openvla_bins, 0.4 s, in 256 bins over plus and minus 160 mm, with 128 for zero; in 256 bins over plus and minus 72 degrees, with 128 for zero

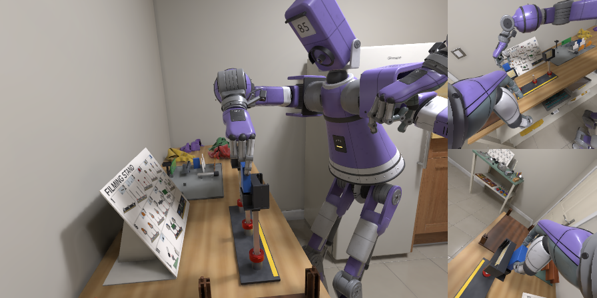R 52 42 578, 5 97 24, 6 24 -97, 21, tips 15 21 124, 15 71 125, 6 45 63, -10 42 56. L 388 -51 574, 8 87 49, 100 -5 -7, 29, tips 15 -16 124, 15 -78 125, 7 -43 74, -10 -40 66. Base. Camera 1283, -6 -97 -25

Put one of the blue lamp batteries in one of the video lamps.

129 128 128 128 128 128 17 128 128 128 128 128 128 128 128 128 128 128 128 128 128 128 128 128 128 78 128 128 128 128 128 128 128 128 128 128 128 128 128 128 128
